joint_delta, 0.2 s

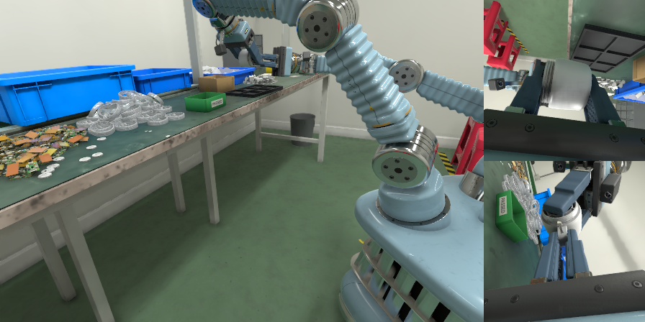R joints -43 74 -9 29 93 64 0, 504 408 880, -24 96 15, 11 -13 99, 11. L joints 35 12 2 58 28 96 -84, 482 443 886, 42 -57 -70, 80 61 -1, 51. Torso joints 238. Camera -392 696 931, 89 -21 -40, -25 -97 -5

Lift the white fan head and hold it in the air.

R500500501500501500499489 L500501500499500501501527
